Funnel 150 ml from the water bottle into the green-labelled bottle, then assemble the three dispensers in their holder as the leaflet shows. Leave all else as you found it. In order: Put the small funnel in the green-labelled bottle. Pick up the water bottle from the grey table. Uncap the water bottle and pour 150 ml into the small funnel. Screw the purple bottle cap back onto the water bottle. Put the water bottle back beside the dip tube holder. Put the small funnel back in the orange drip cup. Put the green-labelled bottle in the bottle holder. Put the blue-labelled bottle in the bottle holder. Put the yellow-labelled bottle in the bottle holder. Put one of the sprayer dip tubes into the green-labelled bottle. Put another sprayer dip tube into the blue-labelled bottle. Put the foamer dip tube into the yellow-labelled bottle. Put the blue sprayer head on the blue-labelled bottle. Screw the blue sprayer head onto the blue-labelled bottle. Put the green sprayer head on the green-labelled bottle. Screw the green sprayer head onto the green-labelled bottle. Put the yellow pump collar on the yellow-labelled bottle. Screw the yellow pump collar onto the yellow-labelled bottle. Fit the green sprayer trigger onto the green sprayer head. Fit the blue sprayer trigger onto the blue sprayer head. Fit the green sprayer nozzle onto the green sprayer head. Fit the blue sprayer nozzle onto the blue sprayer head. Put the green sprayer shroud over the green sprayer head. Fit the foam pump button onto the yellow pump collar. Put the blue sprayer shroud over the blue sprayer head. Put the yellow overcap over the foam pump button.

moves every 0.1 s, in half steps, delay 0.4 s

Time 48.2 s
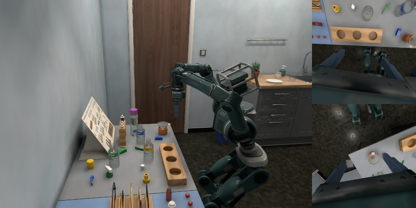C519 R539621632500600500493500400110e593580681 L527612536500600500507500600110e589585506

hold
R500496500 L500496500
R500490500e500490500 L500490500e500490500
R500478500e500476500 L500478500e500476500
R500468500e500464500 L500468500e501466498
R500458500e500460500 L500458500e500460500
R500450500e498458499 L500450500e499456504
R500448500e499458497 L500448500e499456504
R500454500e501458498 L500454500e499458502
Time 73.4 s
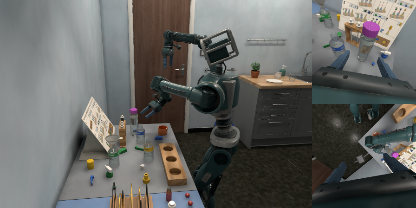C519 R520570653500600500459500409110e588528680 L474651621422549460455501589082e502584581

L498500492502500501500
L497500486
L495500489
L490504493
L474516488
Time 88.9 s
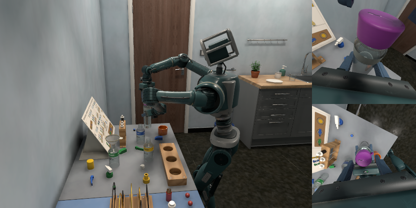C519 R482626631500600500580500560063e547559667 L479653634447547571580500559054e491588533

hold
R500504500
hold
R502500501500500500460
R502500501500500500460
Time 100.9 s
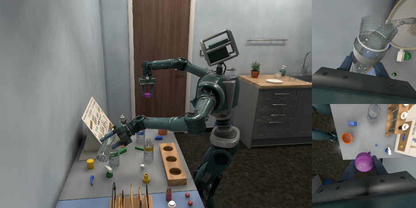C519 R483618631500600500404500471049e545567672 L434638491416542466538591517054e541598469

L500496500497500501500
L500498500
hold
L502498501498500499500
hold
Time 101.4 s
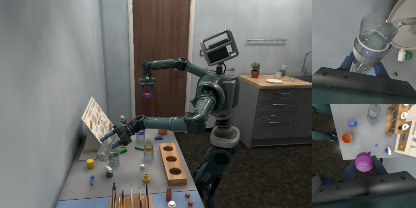C519 R482618631500600500404500471049e545567672 L434638491416541465538591515054e541598469

L500496500497500501500
hold
L500498500497500501500
hold
L502498501497500501500
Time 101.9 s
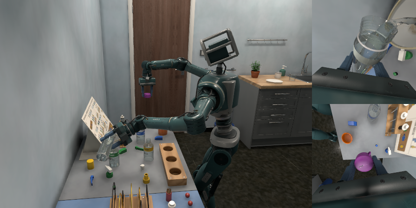C519 R483618631500600500404500471049e545567672 L434637491416541465539591514054e541597469

hold
hold
L500496500497500501500
hold
hold
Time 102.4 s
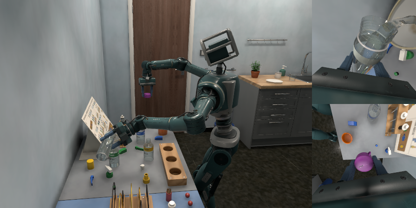C519 R482618631500600500404500471049e545567672 L434637491416540464538592512054e540597469

hold
L500498500497500501500
hold
hold
L502498501
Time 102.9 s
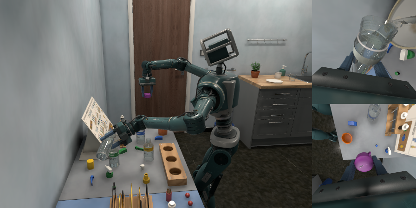C519 R482618631500600500404500471049e545567672 L434637491416539463538592511054e540597469

hold
hold
hold
L500500500503500499500
L500502500506500499500
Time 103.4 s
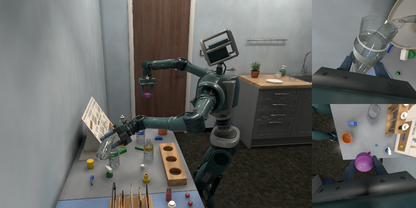C519 R482618631500600500404500471049e545567672 L434637491416539463538592510054e540597469

L500502500506500499500
L500502500504500501500
hold
hold
L503500499500500500500
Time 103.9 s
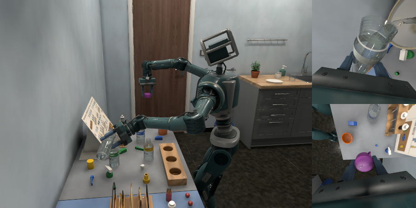C519 R483618631500600500404500471049e545567672 L434637491416540464538592512054e540597469

hold
hold
hold
hold
hold
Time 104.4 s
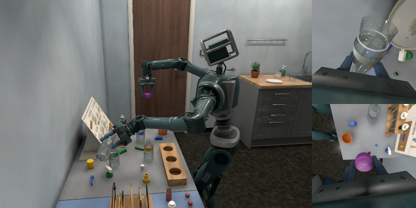C519 R482618631500600500404500471049e545567672 L434637491416541465538591514054e541597469

hold
hold
hold
hold
hold
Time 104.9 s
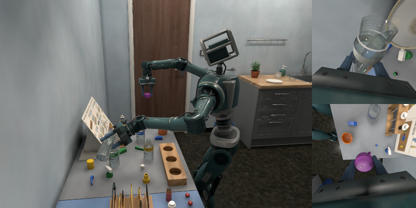C519 R483618631500600500404500471049e545567672 L434637491416541465538591514054e541597469

hold
hold
hold
hold
hold
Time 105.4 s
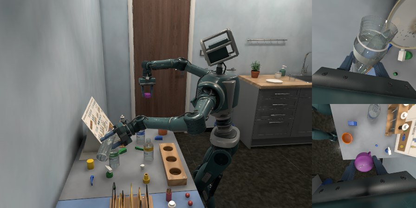C519 R483618631500600500404500471049e545567672 L434637491416541465538591514054e541597469

hold
hold
hold
hold
hold
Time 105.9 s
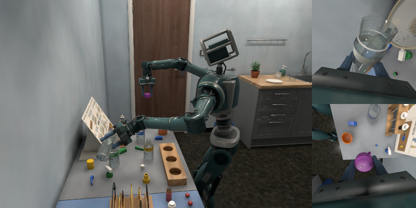C519 R483618631500600500404500471049e545567672 L434637491416541465538591514054e541597469

hold
hold
hold
hold
hold
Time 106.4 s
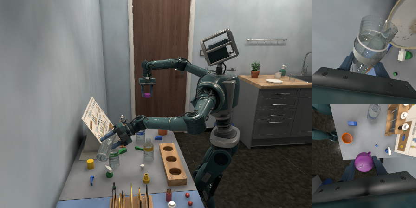C519 R483618631500600500404500471049e545567672 L434637491416541465538591514054e541597469

hold
hold
hold
hold
L500496500496500499500
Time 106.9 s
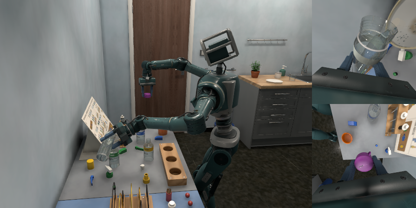C519 R483618631500600500404500471049e545567672 L434637491416541465538591514054e541597469

L500492500490500501500
L500492500490500501500
hold
L499498502497500501500
hold
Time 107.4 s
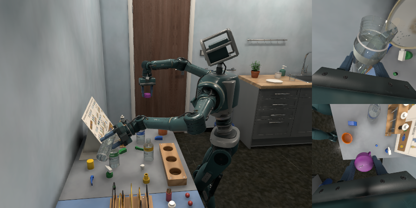C519 R483618631500600500404500471049e545567672 L434637491416541464538591513054e541597469

L500498500497500501500
hold
hold
L502498501
L502496501497500501500
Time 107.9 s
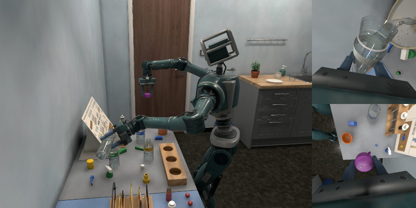C519 R483618631500600500404500471049e545567672 L434636491416539462538592509054e540597470

hold
hold
hold
L500498500497500501500
hold
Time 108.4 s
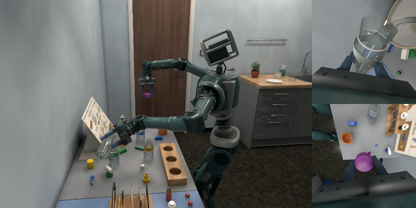C519 R482618631500600500404500471049e545567672 L434636491416538462538592508054e540597470

hold
hold
hold
hold
hold
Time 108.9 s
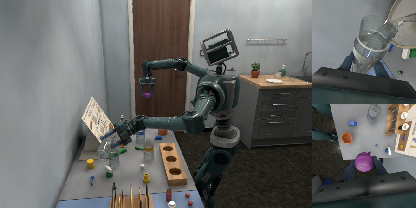C519 R483618631500600500404500471049e545567672 L434636491416537461538592506054e540597470

hold
hold
hold
hold
hold
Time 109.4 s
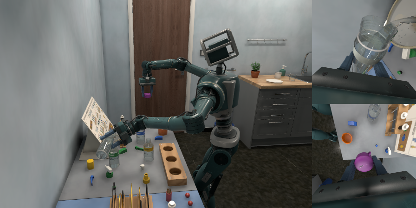C519 R483618631500600500404500471049e545567672 L434636491416537461538592506054e540597470

L500500500503500499500
L500502500506500499500
L500502500507500500500
L500504500507500500500
L501506498510500499500
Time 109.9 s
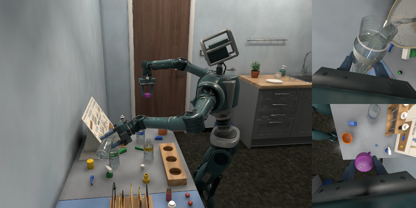C519 R483618631500600500404500471049e545567672 L434636491416537461538592506054e540597470

L501508498514500500500
L501512496523500498500
L500516493528500497500
L501522488530500498500
L501526488530500498500
